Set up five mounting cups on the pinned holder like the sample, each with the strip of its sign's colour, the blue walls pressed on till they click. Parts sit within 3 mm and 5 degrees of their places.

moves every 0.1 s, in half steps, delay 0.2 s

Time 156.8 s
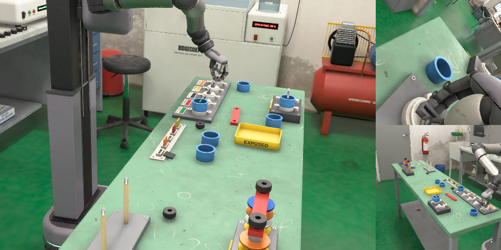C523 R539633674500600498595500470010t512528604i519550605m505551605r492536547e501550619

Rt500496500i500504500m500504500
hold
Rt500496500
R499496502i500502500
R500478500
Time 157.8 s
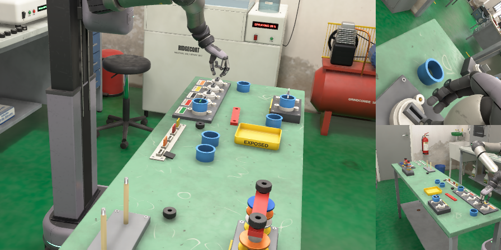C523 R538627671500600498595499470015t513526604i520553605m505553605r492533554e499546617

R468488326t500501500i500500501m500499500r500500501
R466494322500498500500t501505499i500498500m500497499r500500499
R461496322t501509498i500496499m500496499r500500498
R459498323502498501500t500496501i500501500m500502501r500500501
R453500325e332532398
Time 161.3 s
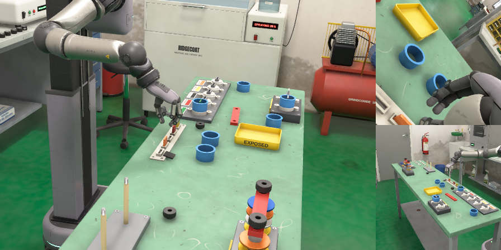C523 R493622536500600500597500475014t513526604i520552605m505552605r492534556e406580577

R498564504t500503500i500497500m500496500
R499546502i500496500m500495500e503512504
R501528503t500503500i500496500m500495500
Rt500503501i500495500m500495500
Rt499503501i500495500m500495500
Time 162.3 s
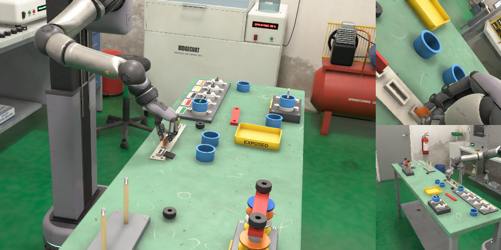C523 R493635537500600500597500475001t513530605i520545606m505544606r492534556e406582578

R501478503t502517493i498493497r500500497
R503454506i498492496m499491495
R514422521r500500498
R528402542r500500498
R550410578r500500498e507484490
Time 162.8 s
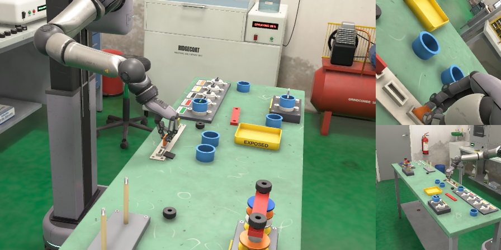C523 R493633537500600500597500475000t513533604i520545605m505544605r492534553e406582578

R569436610498500499500e519482485
R583464635r500500498e531478480
R587484651e542468475
R583492658e556460470
R578496662r500501498
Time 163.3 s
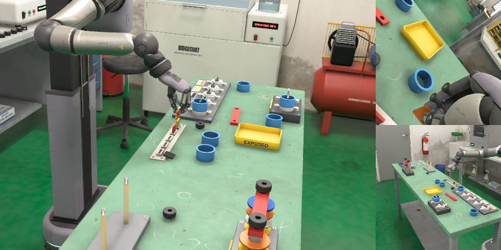C523 R502619551500600500597500475000t513533604i520545605m504544605r492534550e407578575

R573498664501500498500
R568500664
R563500665502500496500
R559500668t501516494i498491497r500501499
R554500670e672384524
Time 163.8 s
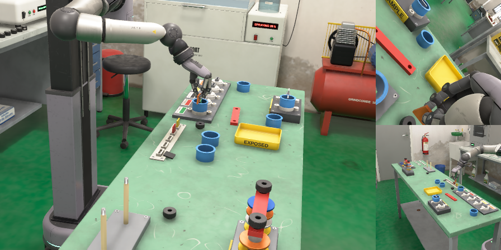C523 R518618582501600499597499475000t513533604i520545605m504544605r492535548e423565569

R550502674501500498500e677406544
R546502677e676432564
R542500679e672452582
R538500679
R535500680
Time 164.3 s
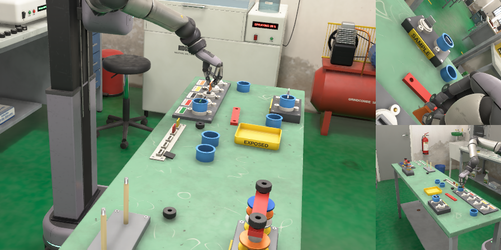C523 R529618615502600498597498475000t512533604i519544605m504544605r492536547e455543573

R531500680
R526500680501498498500
R521504673e603510632
R516508661e585518627
R510518629501500498500e563524605
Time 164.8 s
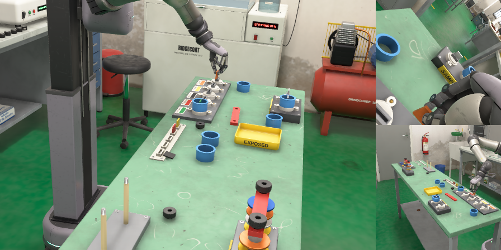C523 R536618649502600499597497475000t512533604i519544605m504544605r492536547e485538595

R506522593e544524581
R504520554e525522547
Re511512522
R500504509
hold
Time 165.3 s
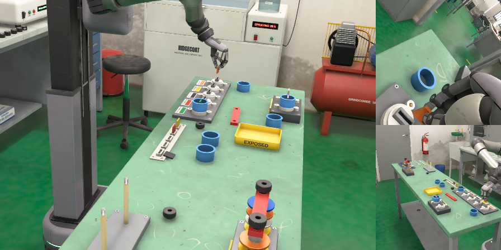C523 R538621673503600499597497475000t512533604i519544605m504544605r492536547e498542614

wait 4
R498500499
hold
hold
R497498501
R497498501
hold
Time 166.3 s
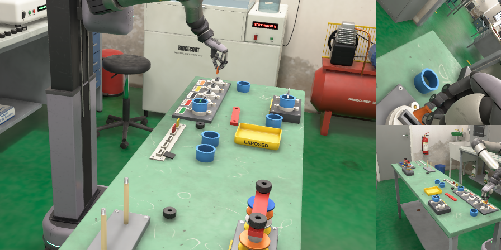C523 R538622674503600499597497475000t512533604i519544605m504544605r492536547e498543615

hold
R499508502500494500500
R501516503500490500500t500516494i498491496m501492496
R501522503500490500500
R501524503
R501522503
R499520502m499493496
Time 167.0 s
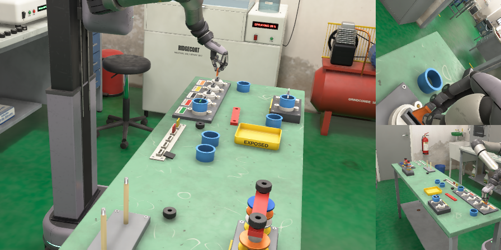C523 R539625674503600499598497479000t512532604i519544605m506544605r492536547e498544615

R499514502
hold
hold
hold
hold
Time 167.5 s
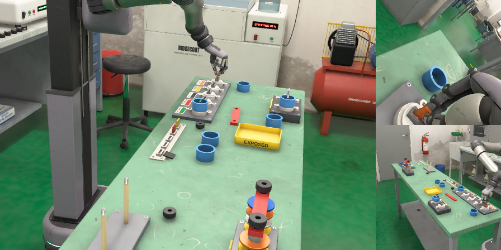C523 R539628674503600499598497480000t512532604i519544605m506544605r492536547e499546616

R499504502
R499510502t501512495i499494497m499494497
Rt500504499i500498499m500498499
Rt500499500i500501500m500501500
Rt500498500i500502500m500502500
Rt500497500i500503500m500503500
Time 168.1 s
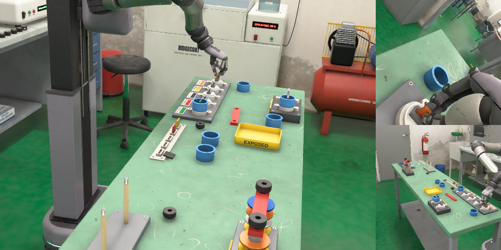C523 R539629674503600499598497480000t512532604i519545605m506545605r492536547e499546616

Rt500496500i500504500m500504500
Rt500495500i500505500m500506500r500499504
Rt501498500i501504500
Rt501499500i501503500m499503500r500500505
Rr500499505
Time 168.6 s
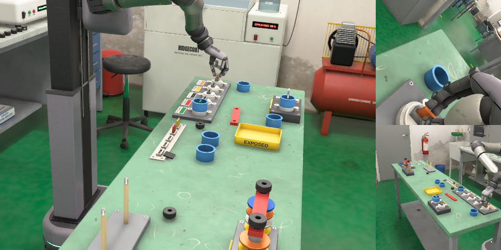C523 R539629674503600499598497480011t512527605i519550605m506550605r492535549e499547616

R500496500
R500482500r500499503
R499464502
R499442502
R497432501
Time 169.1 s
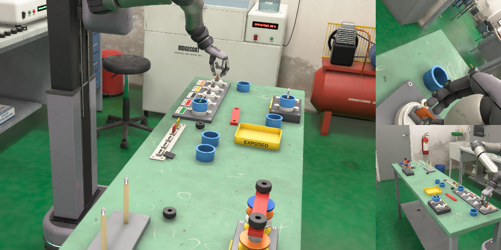C523 R539628674503600499598497480013t512526605i520552605m505552605r492534555e499546616

R497444501e488472485
Re492484489
hold
hold
hold
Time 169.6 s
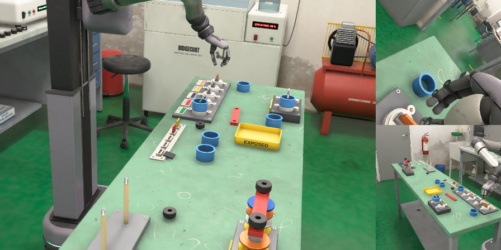C523 R539618674503600499598497480013t512526605i520552605m505552605r492534555e497540614

R499498502
hold
Rt500496501i500506502m500497498
Rt500485502i499518503m499488488
Rt500473501i498530501m499485473
Rt500468498i495530497m500489465
Rt501475497i495521496m501495472
Ri495510497
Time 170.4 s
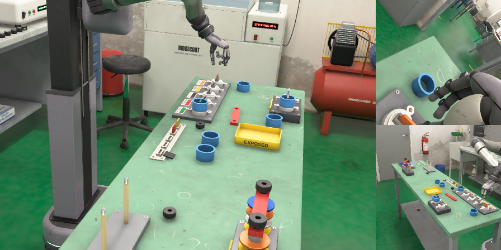C523 R539618674503600499598497480028t512514607i519568608m504541593r492534555e497540614

Rt500494498m501499494
Rm500500496
hold
hold
hold
